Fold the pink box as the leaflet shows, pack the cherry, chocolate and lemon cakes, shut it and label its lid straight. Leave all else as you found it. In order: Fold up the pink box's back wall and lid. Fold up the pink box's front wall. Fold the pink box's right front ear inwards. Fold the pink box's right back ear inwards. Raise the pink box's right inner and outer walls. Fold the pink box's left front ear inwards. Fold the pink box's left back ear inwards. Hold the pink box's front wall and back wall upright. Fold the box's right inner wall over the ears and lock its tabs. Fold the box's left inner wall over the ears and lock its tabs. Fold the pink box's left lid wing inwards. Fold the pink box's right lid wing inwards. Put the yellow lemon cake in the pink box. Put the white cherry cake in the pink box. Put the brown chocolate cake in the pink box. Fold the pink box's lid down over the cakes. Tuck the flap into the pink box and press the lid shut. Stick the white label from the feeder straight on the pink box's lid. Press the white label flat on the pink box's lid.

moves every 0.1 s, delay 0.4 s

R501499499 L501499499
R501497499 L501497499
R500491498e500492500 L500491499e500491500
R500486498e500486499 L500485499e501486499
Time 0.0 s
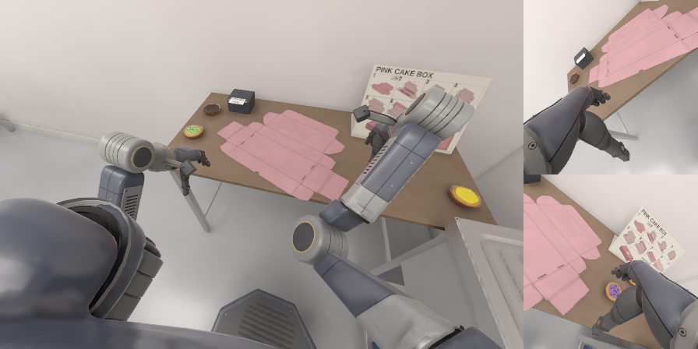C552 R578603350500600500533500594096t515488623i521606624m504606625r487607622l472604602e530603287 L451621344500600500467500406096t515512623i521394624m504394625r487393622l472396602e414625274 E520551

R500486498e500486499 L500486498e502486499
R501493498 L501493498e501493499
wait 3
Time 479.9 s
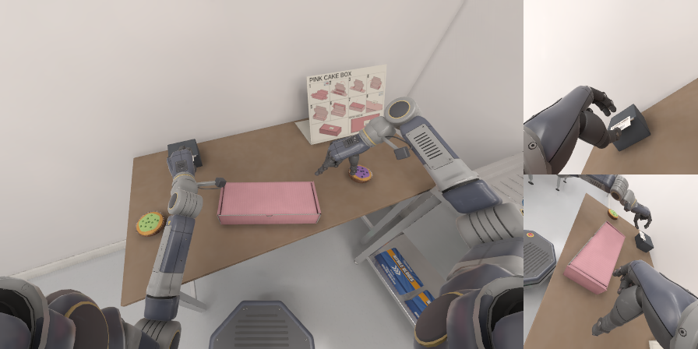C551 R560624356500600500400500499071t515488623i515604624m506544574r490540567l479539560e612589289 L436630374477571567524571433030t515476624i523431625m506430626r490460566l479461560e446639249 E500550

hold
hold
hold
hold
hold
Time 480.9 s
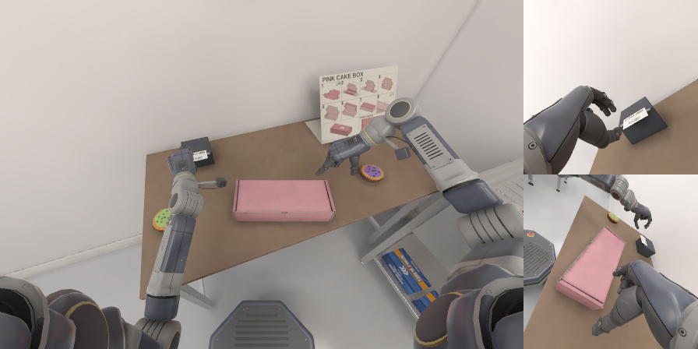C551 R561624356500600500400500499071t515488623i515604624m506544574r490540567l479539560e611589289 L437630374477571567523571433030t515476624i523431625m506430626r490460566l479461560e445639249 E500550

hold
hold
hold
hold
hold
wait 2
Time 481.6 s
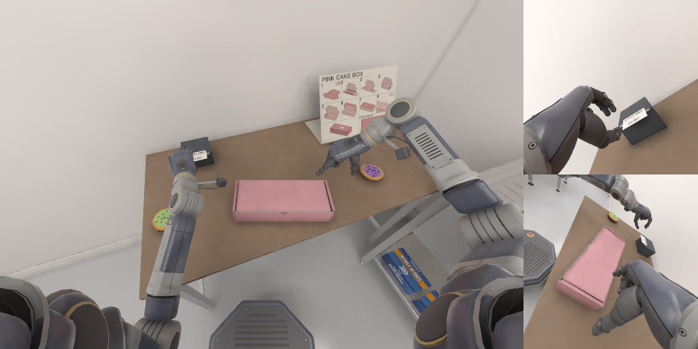C551 R561624356500600500400500499071t515488623i515604624m506544574r490540567l479539560e611589289 L437630374477571567523571433030t515476624i523431625m506430626r490460566l479461560e444639249 E500550

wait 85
L499501499
L498509502
L497518506
L497521507
L497520507
L498512504
hold
hold
hold
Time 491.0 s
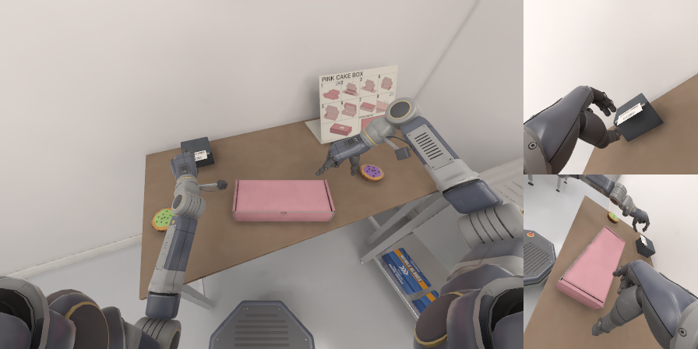C551 R561624356500600500400500499071t515488623i515604624m506544574r490540567l479539560e611589289 L436637377477571567523571433030t515476624i523431625m506430626r490460566l479461560e444639249 E500550

hold
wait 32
L497504507
L494508514
L493506516500499500500
L494503515
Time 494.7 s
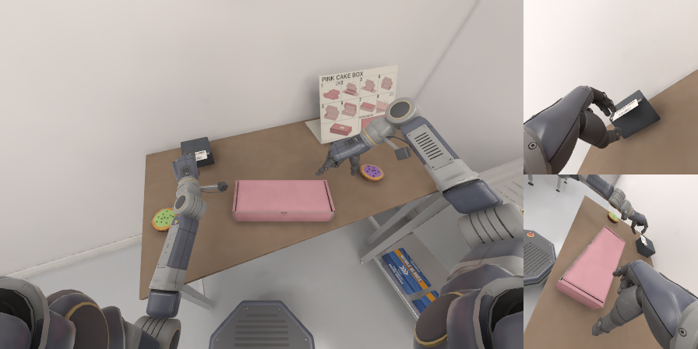C551 R561624356500600500400500499071t515488623i515604624m506544574r490540567l479539560e611589289 L436640378477571567523571433030t515476624i523431625m506430626r490460566l479461560e444639249 E500550

L494501514
L494500512
L497499507
hold
hold
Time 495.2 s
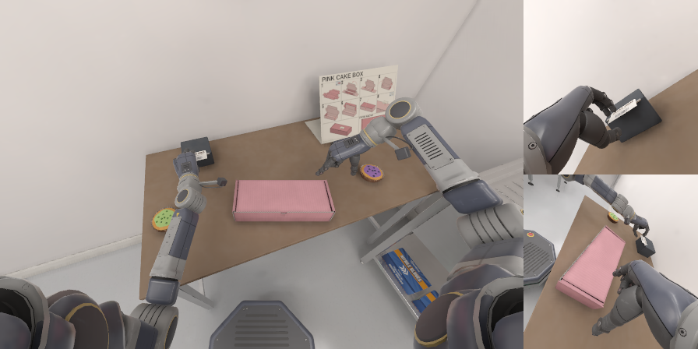C551 R561624356500600500400500499071t515488623i515604624m506544574r490540567l479539560e611589289 L433642385476571566524571433030t515476624i523431625m506430626r490460566l479461560e441638256 E500550

hold
hold
hold
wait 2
Lt501492500i498504500m498505500
Lt500493501i499504500m498504501
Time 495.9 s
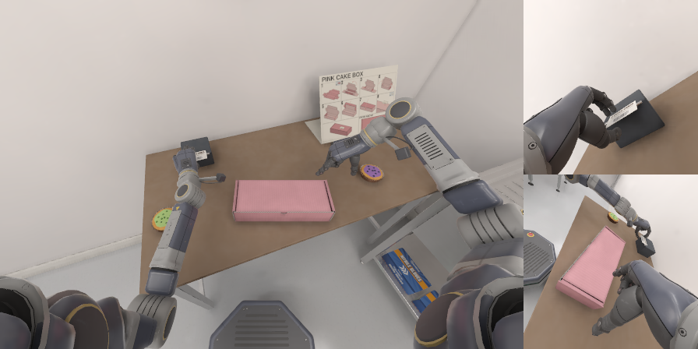C551 R561624356500600500400500499071t515488623i515604624m506544574r490540567l479539560e611589289 L432642388476571566524571433030t515476624i523431625m506430626r490460566l479461560e439637259 E500550

Lt500492501m498504501
Lt500491500i500504500m499505500
Lt501490499i499504500m499506499
Li499504500m500507499
Li499504500m500507498
Li500504500m501507498
Li500504500m500506498
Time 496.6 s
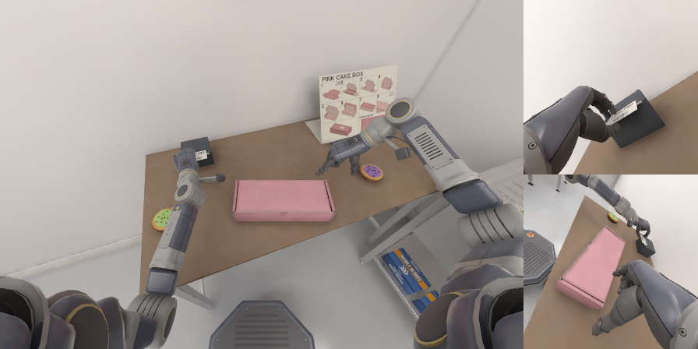C551 R561624356500600500400500499071t515488623i515604624m506544574r490540567l479539560e611589289 L432642388476571566524571433014t516465625i522436625m504437626r490460566l479461560e439637259 E500550

Li500504500m500505499
Lt500499500i500504500m500507498
L499500499t500498500i500505500m501507497
Lt499497499i500505499m501508495
Lt499495499
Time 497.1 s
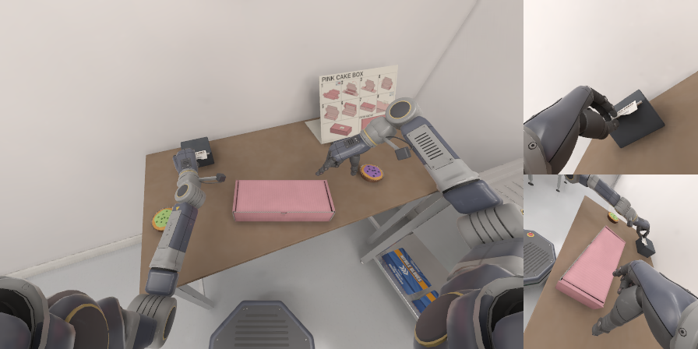C551 R561624356500600500400500499071t515488623i515604624m506544574r490540567l479539560e611589289 L432642388476571566524571433001t516460624i521442625m504445625r490460566l479461560e439637259 E500550

Lt499494497i499503498m501508495
Lt499493497i499503498
Lt498493497i498505498
Lt498492497i499506498
Lm499507497
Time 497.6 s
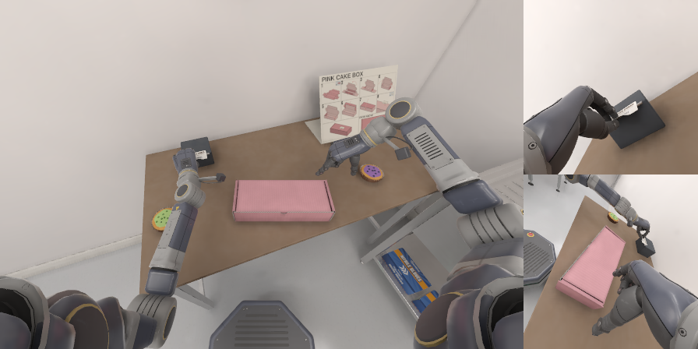C551 R561624356500600500400500499071t515488623i515604624m506544574r490540567l479539560e611589289 L432642389476571567524571433000t516460624i521446625m504447624r490460566l479461560e439637259 E500550

Lt498491497i500507498
hold
R499499499
hold
hold
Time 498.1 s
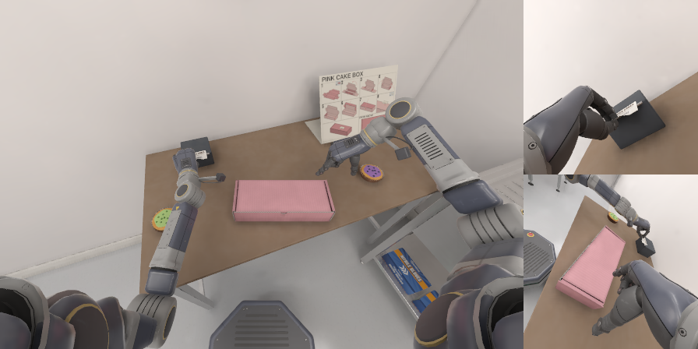C551 R561624356500600500400500499071t515488623i515604624m506544574r490540567l479539560e611589289 L432642389476571567524571434000t515459624i520447624m504448623r490460566l479461560e439637259 E500550

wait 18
L499497500
L500493502
L501490504
L501489506t499497499i502498500m501499500
L501488507t501494498m501498500
L502487507t503488497m501497501
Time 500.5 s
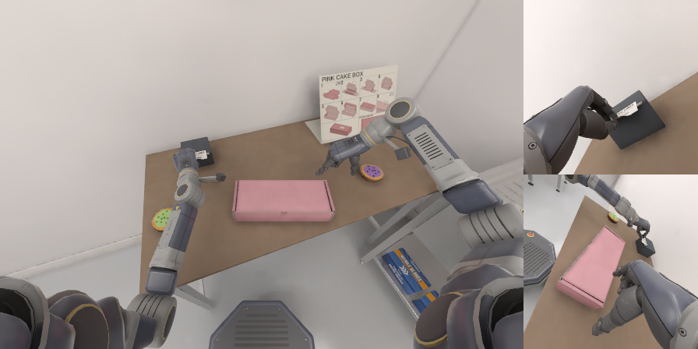C551 R561624356500600500400500499071t515488623i515604624m506544574r490540567l479539560e610589289 L432642389476571566524571433000t515459624i520448625m503448624r490460566l479461560e439637260 E500550

L503487507t505482495i500498500m501498500
L503485507t506479494i499500500m501500499
L504483506t508479494i499501500m500504498
L506478505
L508471499
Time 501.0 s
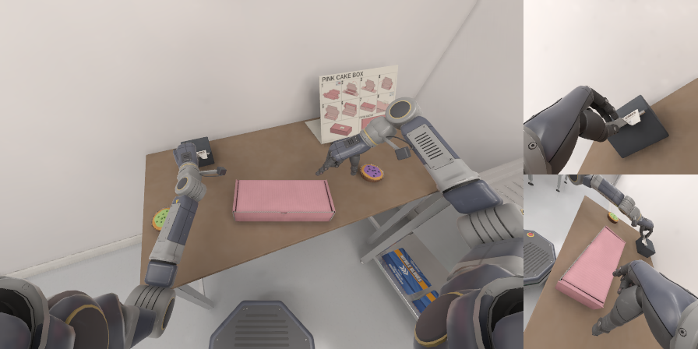C551 R561624356500600500400500499071t515488623i515604624m506544574r490540567l479539560e611589289 L433638392476571566524570433007t511469626i522447624m504446624r490460566l479461560e438636264 E500550

L505471493t504496499
L501483495t500501500i500505498m499505498
Li499508497m499506498
Li499509497
Li499508496
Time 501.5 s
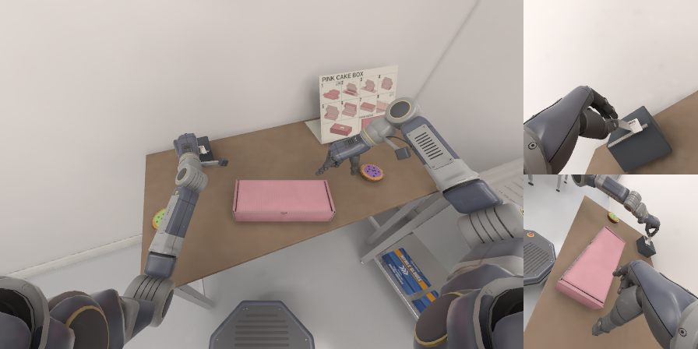C551 R561624356500600500400500499071t515488623i515604624m506544574r490540567l479539560e611589289 L435628394476571566524571433000t516457623i521445625m505446624r490460566l479461560e436634269 E500550

Lt501496499i500507497m501501500
hold
hold
hold
hold
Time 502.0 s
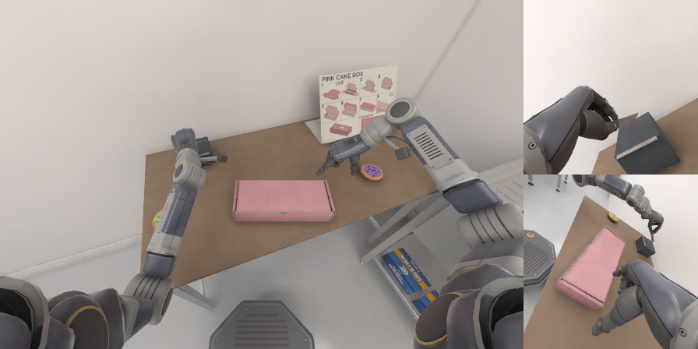C551 R561624356500600500400500499071t515488623i515604624m506544574r490540567l479539560e611589289 L436624393476571566524571433000t516462624i520450624m503450623r490460566l479461560e436634269 E500550

hold
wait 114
R500500499t500512501i500493501 L512499491501505497500
R500501499t500517501i500488501 L525499483502509494500
Rt500515501i500488501 L529498480503510493500
R499501499t500512500 L529498481503510493500
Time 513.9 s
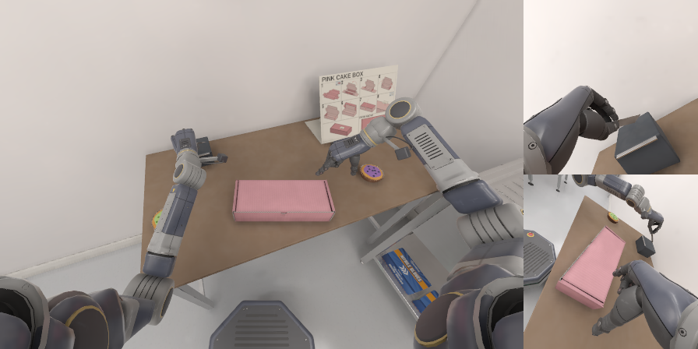C551 R561624356500600500400500499071t515488623i515604624m506544574r490540567l479539560e611589289 L436624393476571566524571433000t516462625i521451623m504450624r490460566l479461560e436634269 E500550

R499502499t500514500i500492499 L529500482503511493500
Rt500514500i500491499 L528500482502511493500
R500501499t500511500i500490500 L528500482502510493500
R500501499t500502500i500489500 L529499482503510494500
R499501499t500501500i500495500 L528499481503510494500
